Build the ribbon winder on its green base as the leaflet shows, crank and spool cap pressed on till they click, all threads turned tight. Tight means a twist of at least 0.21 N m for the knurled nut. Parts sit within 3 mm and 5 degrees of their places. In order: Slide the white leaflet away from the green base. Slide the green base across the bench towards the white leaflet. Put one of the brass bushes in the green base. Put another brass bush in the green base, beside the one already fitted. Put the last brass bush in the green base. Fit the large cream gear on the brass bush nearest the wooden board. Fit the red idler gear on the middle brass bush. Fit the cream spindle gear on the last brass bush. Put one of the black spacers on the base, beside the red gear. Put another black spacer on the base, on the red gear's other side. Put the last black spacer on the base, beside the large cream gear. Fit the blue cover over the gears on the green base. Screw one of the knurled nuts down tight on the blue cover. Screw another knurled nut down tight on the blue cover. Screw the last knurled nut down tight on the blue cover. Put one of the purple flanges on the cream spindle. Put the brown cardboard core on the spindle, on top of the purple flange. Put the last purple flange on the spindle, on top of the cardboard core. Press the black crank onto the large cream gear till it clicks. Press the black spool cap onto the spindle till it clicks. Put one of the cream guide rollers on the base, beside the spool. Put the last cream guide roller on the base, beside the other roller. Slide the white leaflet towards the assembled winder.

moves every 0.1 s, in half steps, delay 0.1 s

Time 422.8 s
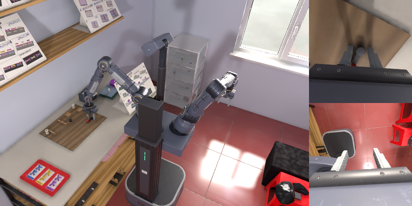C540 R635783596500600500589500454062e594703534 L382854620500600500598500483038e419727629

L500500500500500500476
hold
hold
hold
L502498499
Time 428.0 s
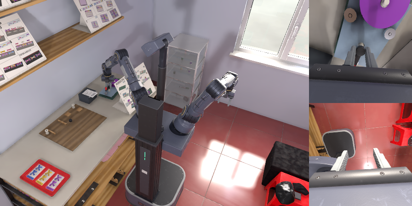C540 R635783597500600500589500454062e594703534 L405840710500600500600500492022e444729665

hold
hold
L499502496
L498506494
L499504496
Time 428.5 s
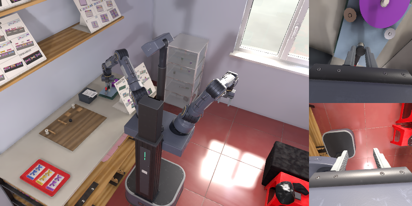C540 R635783597500600500589500454062e594703533 L405841709500600500600500492022e444730665

L502500496
L503498498
L503498500
L502498503
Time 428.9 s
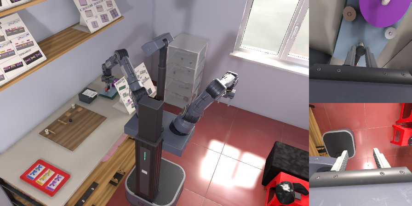C540 R635783597500600500589500454062e594703533 L406841709500600500600500492022e444730665

L500498503
L497498500
L496498498
hold
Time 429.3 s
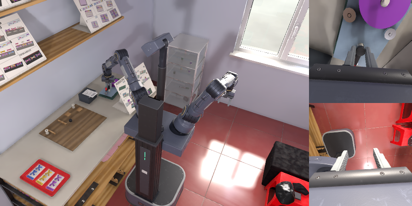C540 R635783597500600500589500454062e594703533 L405841710500600500600500492022e444730665

L498498497
L499500496
L500504497
hold
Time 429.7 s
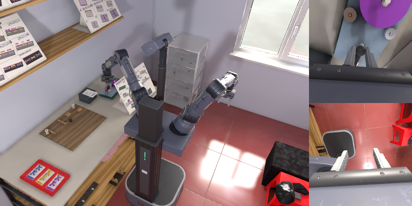C540 R635783597500600500589500454062e594703533 L405841709500600500600500492022e444730665

L502500499
hold
hold
L499500498
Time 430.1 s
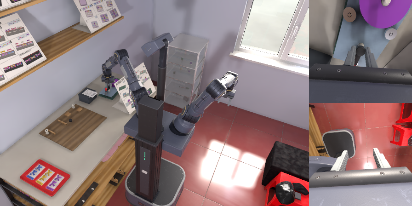C540 R635783597500600500589500454062e594703534 L406842709500600500600500492022e444730665

L499504498
L499508498
L499512498
L499514498
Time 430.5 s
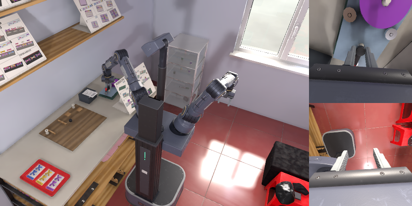C540 R635783597500600500589500454062e594703534 L405842710500600501600500492022e443730665

L499518498
L499518498
L499520498
hold
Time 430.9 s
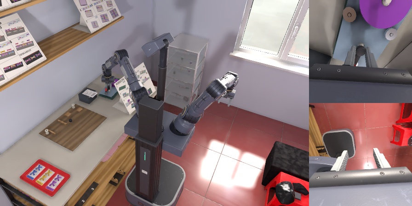C540 R636783596500600500589500454062e594703534 L406842709500600501600500492023e443731666

hold
hold
L499510498
L499502498
L499498498
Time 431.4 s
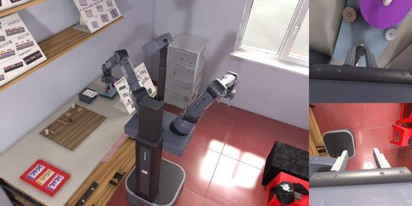C540 R635783596500600500589500454062e594703533 L406842709500600501600500492022e443731666

L499494498
L499490498
hold
L498490501
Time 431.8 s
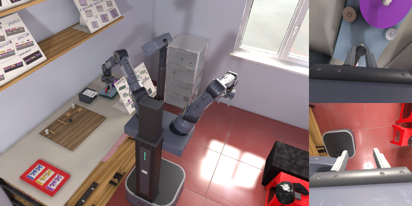C540 R635783597500600500589500454062e594703533 L406842709500600500600500492023e443730665

hold
hold
L497496500
L497500500500500500510
hold
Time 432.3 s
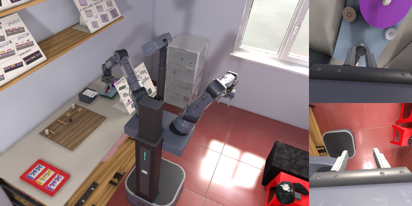C540 R635783597500600500589500454062e594703533 L406842709500600500600500492022e443731666

hold
hold
L502500499
hold
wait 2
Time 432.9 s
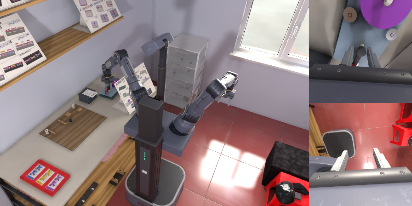C540 R635783597500600500589500454062e594703534 L405842710500600500600500492032e443731666

L500474497
L500446497
L498418494
L494410485500498500508
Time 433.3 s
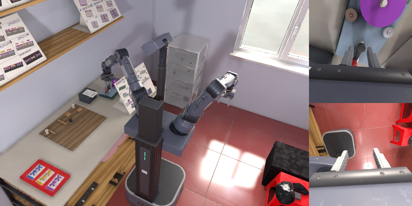C540 R635783597500600500589500454062e594703534 L405833709500600500600500492032e445726662

L474430457500492500500
L455470426500486500500
L442498408500482500500
L440510405500482500500
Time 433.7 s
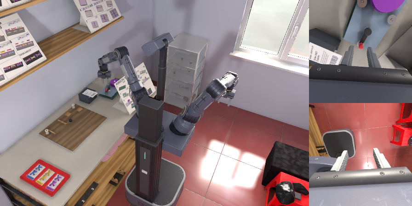C540 R635783597500600500589500454062e594703534 L395824694500600500600500502032e444719654

L440514405500484500500
L440516405500484500500
L442514408500482500500
L441514407500482500500
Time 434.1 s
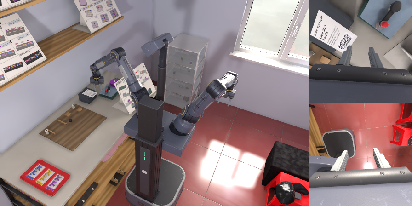C540 R635783597500600500589500454062e594703534 L384827677500600500599500513040e438719649

L440514405500484500500
L440516405500484500500
L440516405500482500500
L440516405500482500500
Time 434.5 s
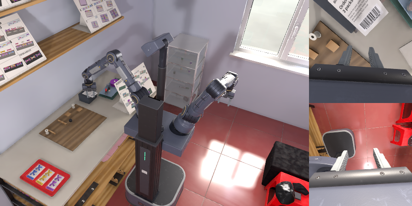C540 R635783597500600500589500454062e594703534 L370831655500600500596499527040e431723644

L440514408500484500500
L441514407498484501500
L440514405498482501500
L441514407501482502500
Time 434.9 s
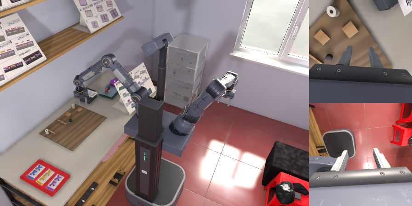C540 R635783597500600500589500454062e594703534 L359834638500600500593500537040e422729639

L444514410501484502500
L445514411500484500500
L455512429500484500500
L462512438500482500500
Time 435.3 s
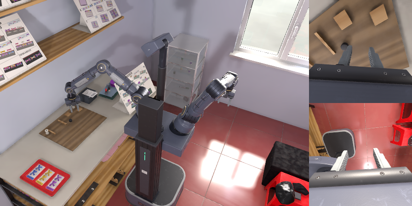C540 R635783596500600500589500454062e594703534 L347838620501600501588499548040e413738632

L469522451
L475534459498496501500
L485538473
L495532489
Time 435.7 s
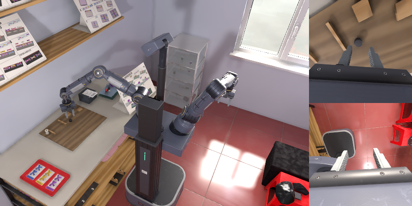C540 R635783596500600500589500454062e594703534 L342845611501600500585499553040e407746628

L499518498
hold
hold
hold
L502498499
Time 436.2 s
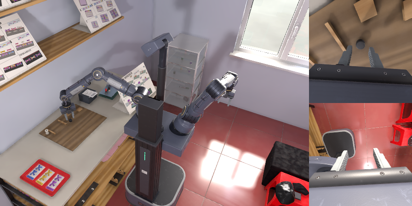C540 R635783596500600500589500454062e594703533 L342846611500600500585500553040e407747627

hold
L504500499
hold
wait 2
L497510502
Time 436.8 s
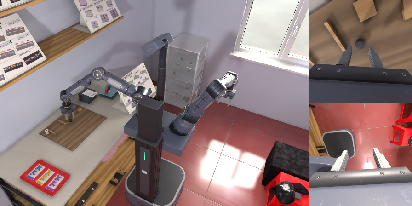C540 R635783596500600500589500454062e594703533 L342847611500600500585500553040e407747628

L495522504
L498530504
L500528500501500502500
L502516499
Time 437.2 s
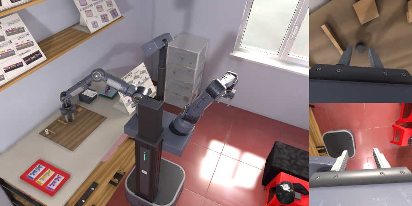C540 R635783596500600500589500454062e594703534 L341852612500600500585500552040e405751627

L502504499
hold
L501498502500502500475
hold
hold
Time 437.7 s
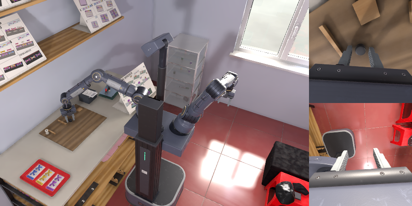C540 R635783596500600500589500454062e594703534 L341853612500600500585500552040e405751627

hold
hold
hold
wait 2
L503476500
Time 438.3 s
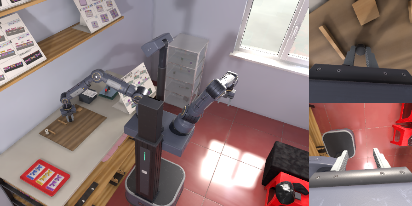C540 R635783596500600500589500454062e594703533 L341853612500600500586500552024e405751627

L508454507500498500500
L526446528500494500500
L547454550500492500500
L563466568500490500500
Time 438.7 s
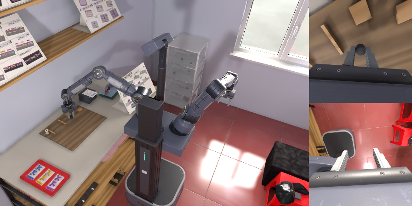C540 R635783596500600500589500454062e594703533 L346844617500600501584500555024e410742631

L571478577500488500500e551448552
L572486581499486498500
L572486581499486498500
L573486583500486500500
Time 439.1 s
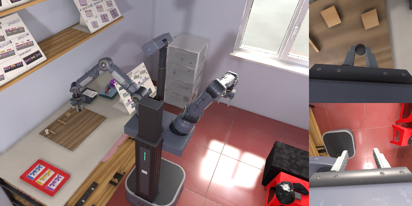C540 R635783597500600500589500454062e594703533 L363840637500600500577500564024e421731641

L573486583500486500500
L573486583500488500500
L572486581502488499500
L575486582502486499500
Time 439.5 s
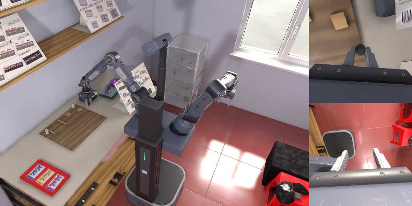C540 R635783597500600500589500454062e594703533 L376837652499600500572500570024e432724647

L575488582499486498500
L574488584500488500500
L572486581500488500500
L573486583502484499500
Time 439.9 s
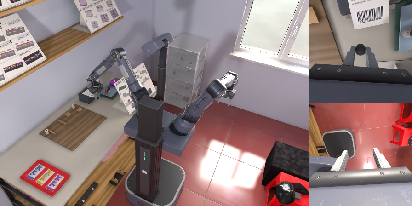C540 R635783597500600500589500454062e594703533 L392835670499600500564501576024e443719652

L572488584502482499500
L564488587500482500500
L556488590500484500500
L551488596500486497500
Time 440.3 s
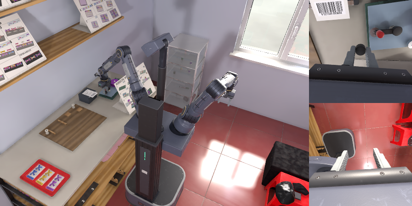C540 R635783597500600500589500454062e594703533 L407832691499600500553500585024e451718657

L543488602502488499500
L534490604500490500500
L525492605500490500500
L518492606502490499500
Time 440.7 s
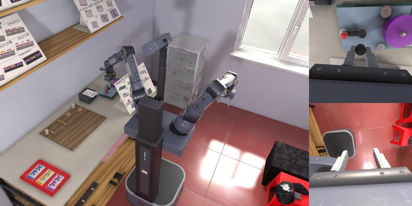C540 R635783597500600500589500454062e594703533 L413830711500600499547501588024e457724667

L516494603502488499500
L512496591503488500500
L510500574501490502500
L506510545
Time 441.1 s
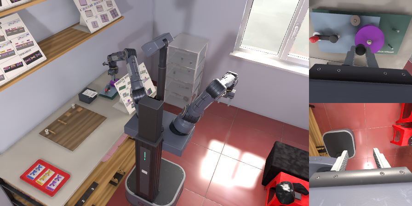C540 R635783597500600500589500454062e594703533 L416830730500600500540500592024e459734676

L503520520502498499500
L499514506
hold
hold
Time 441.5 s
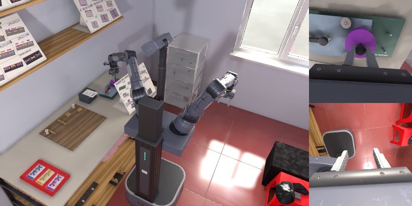C540 R635783597500600500589500454062e594703533 L416833734500600500539500592024e458738678

L500498497
hold
L498502497
L498506497
L499508498
L499510498
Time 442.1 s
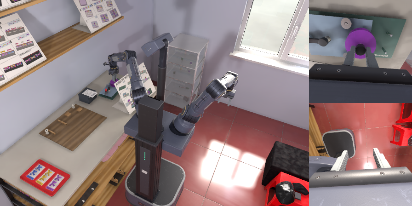C540 R635783597500600500589500454062e594703533 L416834733500600500539500592024e458738678

L499510498
L500510497
hold
hold
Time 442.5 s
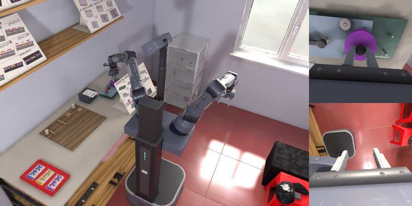C540 R635783597500600500589500454062e594703533 L416836734500600500539500592024e458740679

hold
L499500498
L499504498
L500508497
L500512497
L500516497
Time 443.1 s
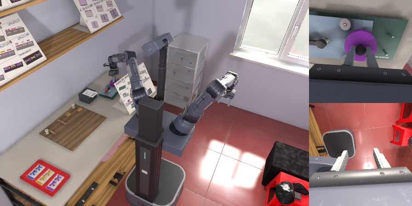C540 R635783597500600500589500454062e594703533 L416837733500600501539500592024e458740679

L499516498
L499520498
L499522498
hold
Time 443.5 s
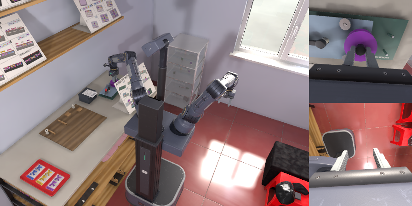C540 R636783596500600500589500454062e594703534 L416837734500600501539499592025e457740679

hold
L499512498
L499504498
L499498498
L500492497
